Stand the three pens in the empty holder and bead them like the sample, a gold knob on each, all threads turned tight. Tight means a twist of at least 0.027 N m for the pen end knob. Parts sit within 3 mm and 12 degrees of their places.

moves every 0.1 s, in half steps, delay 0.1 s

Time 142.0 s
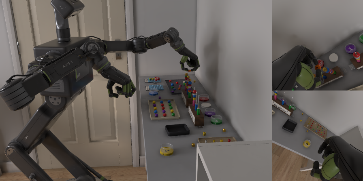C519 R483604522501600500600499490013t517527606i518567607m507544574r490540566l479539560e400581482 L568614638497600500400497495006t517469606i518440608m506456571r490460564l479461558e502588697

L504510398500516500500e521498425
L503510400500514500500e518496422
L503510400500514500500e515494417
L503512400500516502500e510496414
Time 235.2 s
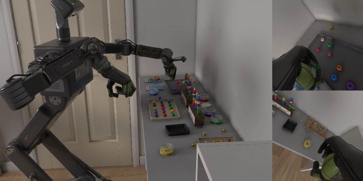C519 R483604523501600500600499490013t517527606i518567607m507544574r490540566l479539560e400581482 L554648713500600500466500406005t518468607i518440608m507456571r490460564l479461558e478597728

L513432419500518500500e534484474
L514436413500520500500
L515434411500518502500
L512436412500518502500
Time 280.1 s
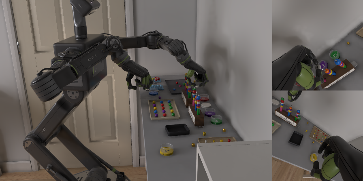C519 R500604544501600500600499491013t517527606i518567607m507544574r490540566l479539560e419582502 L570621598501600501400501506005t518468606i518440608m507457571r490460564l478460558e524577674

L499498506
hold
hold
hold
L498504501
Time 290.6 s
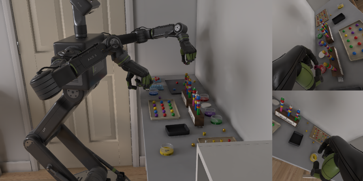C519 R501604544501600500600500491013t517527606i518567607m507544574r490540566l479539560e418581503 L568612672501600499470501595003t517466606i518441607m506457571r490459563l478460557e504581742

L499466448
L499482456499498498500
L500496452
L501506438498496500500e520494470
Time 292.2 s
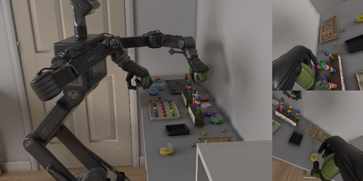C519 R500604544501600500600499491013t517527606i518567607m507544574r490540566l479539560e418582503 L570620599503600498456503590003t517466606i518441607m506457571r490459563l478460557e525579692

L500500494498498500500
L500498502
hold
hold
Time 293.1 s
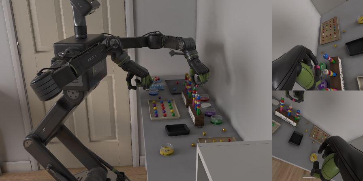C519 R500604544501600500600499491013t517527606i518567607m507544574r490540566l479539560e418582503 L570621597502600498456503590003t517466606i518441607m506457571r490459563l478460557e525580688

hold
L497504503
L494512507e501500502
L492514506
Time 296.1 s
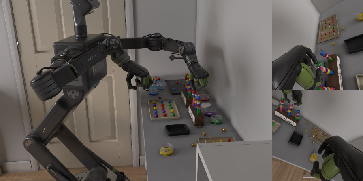C519 R500604544501600500600499491013t517527606i518567607m507544574r490540566l479539560e418581503 L570625598503600498455503589008t518469606i518437608m506457573r490459565l478460558e525581690

L489466559498478501500e493470560
L487484581497470503500m500500501
L484494593497466505500
L483498597497464505500
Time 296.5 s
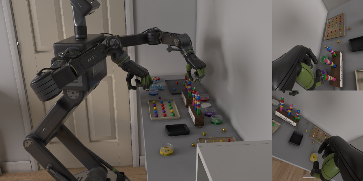C519 R500604544501600500600499491013t517527606i518567607m507544574r490540566l479539560e418582502 L568618610502600497442504581008t518469606i518437608m506457574r490460566l479460559e524575702

L484500595497464503500
L483498597497464503500
L483498597497464505500e464494575
L483498597497464505500
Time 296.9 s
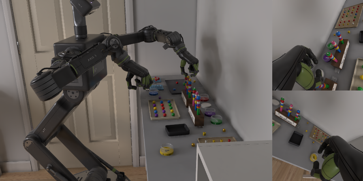C519 R500604544501600500600499491013t517527606i518567607m507544574r490540566l479539560e418582503 L565617631501600494421505562008t518469606i518437608m506457574r490460566l479460559e518575721

L483498597497464505500
L484498595499464504500
L482498594499464504500
L480498586497466503500
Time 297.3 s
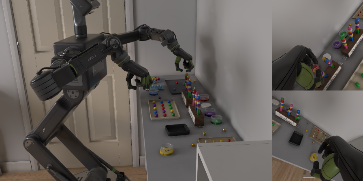C519 R500604544501600500600499491013t517527606i518567607m507544574r490540566l479539560e418581503 L562617652500600491407504537008t518469606i518437608m506457574r490460566l479460559e509575737

L479500573497470503500
L485500558497476503500
L499498543500480502500
L512504542500478500500e484496514
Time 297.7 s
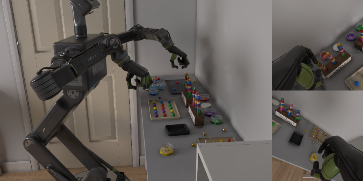C519 R500604544501600500600499491013t517527606i518567607m507544574r490540566l479539560e418581503 L559617669501599488401502514008t518469606i518437608m506457574r490460566l479460559e499577747

L524514550498474500500
L531524564496470499500
L532532574496466499500
L533534581496464499500
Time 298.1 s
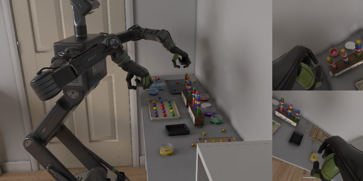C519 R500604544501600500600499491013t517527606i518567607m507544574r490540566l479539560e418581503 L564621680503599487400502494008t518469606i518437608m506457574r490460566l479460559e496578750

L531536580497464497500
L530536582497464497500
L530536582497464497500
L533536581497464497500
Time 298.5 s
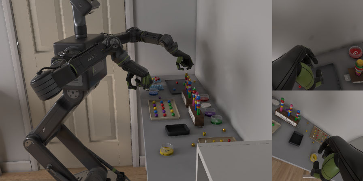C519 R500604544501600500600499491013t517527606i518567607m507544574r490540566l479539560e418581503 L572629698508599485406503467008t518469606i518437608m506457574r490460566l479460559e491581753

L530538582497462497500e500504502
L531536580495462497500
L531534580495464497500
L531536580496464499500
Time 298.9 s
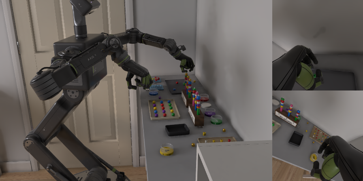C519 R501604544501600500600499491013t517527606i518567607m507544574r490540566l479539560e418581503 L580638716514598484419503442008t518469606i518437608m506457574r490460566l479460559e490583754

L531536580497464497500
L530536578497464497500
L529532573499466498500
L524526560499472498500e519506484
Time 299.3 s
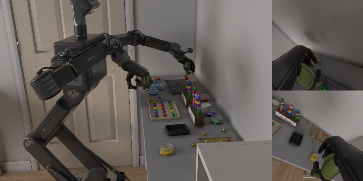C519 R501604544501600500600499491013t517527606i518567607m507544574r490540566l479539560e418581503 L588646733520597485438501421008t518469606i518437608m506457574r490460566l479460559e493586752

L516518543499480498500e516502487
L508508525499488498500
L502500509500494500500
hold
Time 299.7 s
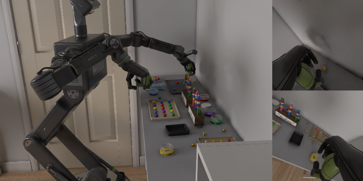C519 R501604544500600500600500491013t517527606i518567607m507544574r490540566l479539560e418582503 L592651744523596487451500413008t518469606i518437608m506457574r490460566l479460559e497587749

hold
hold
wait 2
L497496497
hold
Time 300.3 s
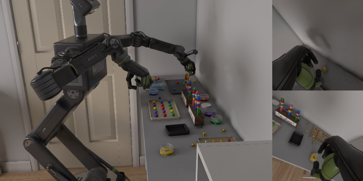C519 R501604544501600500600499491013t517527606i518567607m507544574r490540566l479539560e418581503 L592651744523597488452500412008t518469606i518437608m506457574r490460566l479460559e497587749

hold
hold
L504508499
L511518499
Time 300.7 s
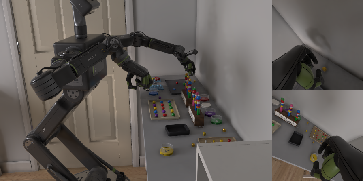C519 R501604544501600500600499491013t517527606i518567607m507544574r490540566l479539560e418581503 L592651744523597488452500412008t518469606i518437608m506457574r490460566l479460559e497587749

L515530498
L512538501
L506536500
L502526500
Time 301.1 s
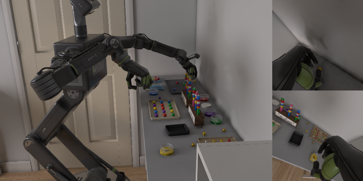C519 R501604544501600500600500491013t517527606i518567607m507544574r490540566l479539560e418581503 L596659743522597488452500412008t518469606i518437608m506457574r490460566l479460559e500590746

L498518500
L498514500
L498506500
hold
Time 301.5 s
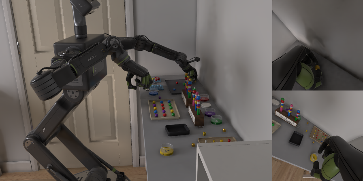C519 R500604544501600500600499491013t517527606i518567607m507544574r490540566l479539560e418581503 L596664743523597488452500412008t518469606i518437608m506457574r490460566l479460559e501592744

hold
Lt500495500i500505500
hold
Li500505500
Lt500502500i500501500
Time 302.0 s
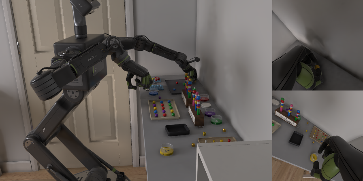C519 R500604544501600500600499491013t517527606i518567607m507544574r490540566l479539560e418581503 L596664743523597488452500412003t518466606i518441608m507457574r490460566l479460559e501592744

Lt500500499i500502499m500500498r500500498l500500499
Lm500500497r500500497l500500498
Lt500497499i500502499m500500497l500500497
Li500502499m500500497r500500497
Lm500500497r500499498l500500498
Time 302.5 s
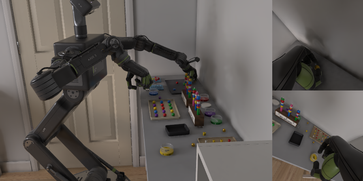C519 R501604544501600500600499491013t517527606i518567607m507544574r490540566l479539560e418581503 L596664743523597488452500412003t518467606i518441608m507457572r490460563l479460557e501592744

L498496500i500503499
L498486500r499499499
L498474500m500499499
L498458500
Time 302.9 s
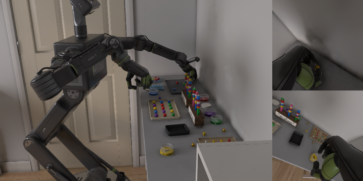C519 R501604544501600500600499491013t517527606i518567607m507544574r490540566l479539560e418581503 L596663743523597488452500412003t517466606i518442608m507457569r490459561l479460555e501592744

L496444499
L487430493500502500500
L475420485e475468525
L457422476501504502500e465466530
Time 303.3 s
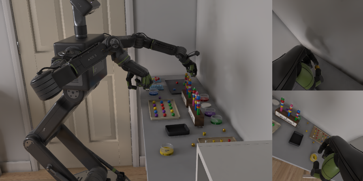C519 R501604544501600500600500491013t517527606i518567607m507544574r490540566l479539560e418581503 L595651743523597488452500412003t517467606i518442608m507456568r490459561l478460555e499588747

L443428467501506502500
L437430463501506504500
L435428463501506504500
L433428462501506504500
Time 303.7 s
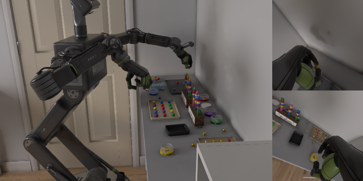C519 R500604544501600500600500491013t517527606i518567607m507544574r490540566l479539560e418581503 L583635737521597488449500414003t517467606i518442608m507456568r490459561l478460555e490582754

L435428463501506504500
L435428463501506504500
L434428460501508504500
L434426460501508504500
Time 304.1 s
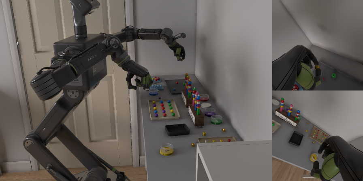C519 R500604544501600500600500491013t517527606i518567607m507544574r490540566l479539560e418581503 L569619729519598489445501416003t517467606i518442608m507456568r490459561l478460555e483580758

L435428463501506504500
L435428463501506504500
L437428463503506505500
L443434465503506505500
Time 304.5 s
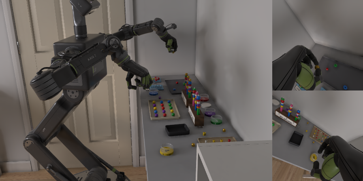C519 R500604544501600500600499491013t517527606i518567607m507544574r490540566l479539560e418581503 L554604721516598489441500419003t517467606i518442608m507456568r490459561l478460555e480577760

L450444469501506504500
L463458476e505480495
L475472485500502502500e501478496
L487484493e500488498
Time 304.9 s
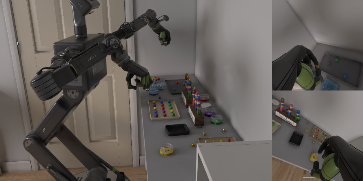C519 R500604544501600500600499491013t517527606i518567607m507544574r490540566l479539560e418581503 L543592715514599490438501421003t517467606i518442608m507456568r490459561l478460555e482574759

hold
hold
hold
hold
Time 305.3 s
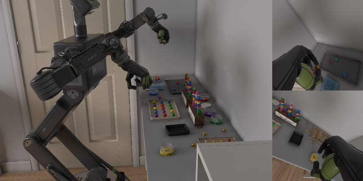C519 R500604544501600500600499491013t517527606i518567607m507544574r490540566l479539560e418581503 L542590714513599490438500421003t517467606i518442608m507456568r490459561l478460555e482572759

B500499499
B503493494
B508481485
B513468475
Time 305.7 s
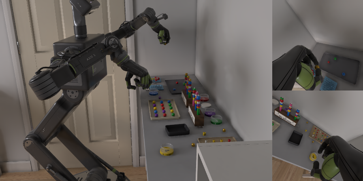C519 R499604542501600500599499490013t517527606i518567607m507544574r490540566l479539560e418581501 L543590712513599489437500422003t517467606i518442608m507456568r490459561l478460555e483572757

B516457467
B519449460
B520445457
B520446457
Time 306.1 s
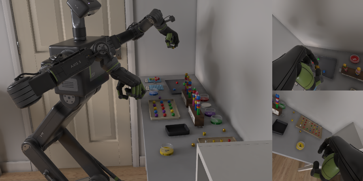C519 R491604511501600500598500479013t517527606i518567607m507544574r490540566l479539560e405581484 L552590675512599488429500430003t517467606i518442608m507456568r490459561l478460555e497572731

B519450460
B516456464
B513466472
B509478482
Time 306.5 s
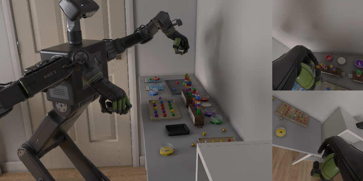C519 R478605481501600501595500468013t517527606i518567607m507544574r490540566l479539560e389581463 L558590636510599488421500438003t517467606i518442608m507456568r490459561l478460555e509572698

B504490492
B504493494
B511486487
B520474476
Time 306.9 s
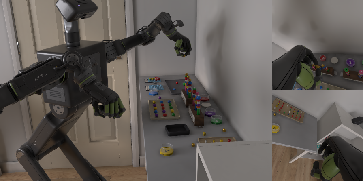C519 R474603476501600499594499465013t517527606i518567607m507544574r490540566l479539560e384581457 L559590628510599486419500441003t517467606i518442608m507456568r490459561l478460555e512573688

B527464466
B532456460
B534452457
B534452457
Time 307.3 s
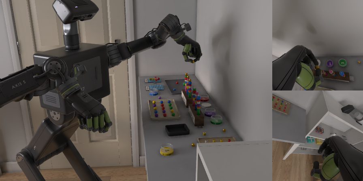C519 R464605448501600500589500454013t517527606i518567607m507544574r490540566l479539560e373581444 L565590590508599486413500450003t517467606i518442608m507456568r490459561l478460555e525572659

B532456459
B528462464
B522471472
B514480481
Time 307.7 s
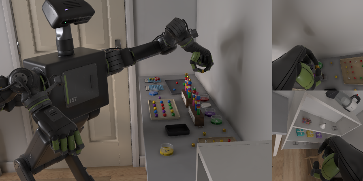C519 R449605422501600500583500444013t517527606i518567607m507544574r490540566l479539560e358581427 L567590550507599485408500461003t517467606i518442608m507456568r490459561l478460555e535572623

B506491492
hold
hold
hold
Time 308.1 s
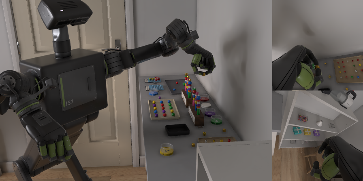C519 R446604418501600500582499442013t517527606i518567607m507544574r490540566l479539560e354581422 L566590544506599485407500463003t517467606i518442608m507456568r490459561l478460555e537573613

hold
hold
hold
hold
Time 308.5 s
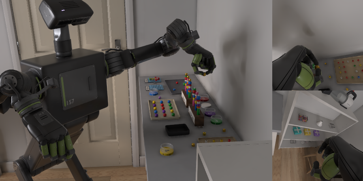C519 R446604417501600500582500442013t517527606i518567607m507544574r490540566l479539560e354581423 L567590544506599485407500463003t517467606i518442608m507456568r490459561l478460555e537572613

hold
L499506518
L501514535
L502522558500498500500
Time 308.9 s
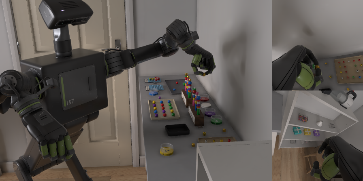C519 R446604417501600500582499442013t517527606i518567607m507544574r490540566l479539560e354581423 L567591546506599485407500463003t517467606i518442608m507456568r490459561l478460555e536573614

L501530577500492500500
L500534587498484500500
L501534585498476500500
L502530573499468498500
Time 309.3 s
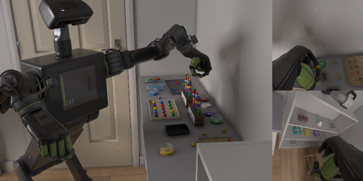C519 R446604418501600500582499442013t517527606i518567607m507544574r490540566l479539560e354581423 L568598563508598484411500455003t517467606i518442608m507456568r490459561l478460555e527580626

L501526560500464498500
L501524554500462500500
L501522552498462500500
L501522552499464498500e474496520
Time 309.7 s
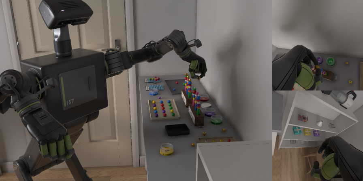C519 R446604418501600500582499442013t517527606i518567607m507544574r490540566l479539560e354581423 L568604577513598486426500432003t517467606i518442608m507456568r490459561l478460555e519584633

L501522554500464498500e474484520
L501522554500462498500e477484517
L501522552499462498500e480490513
L501522552499464498500e478492513
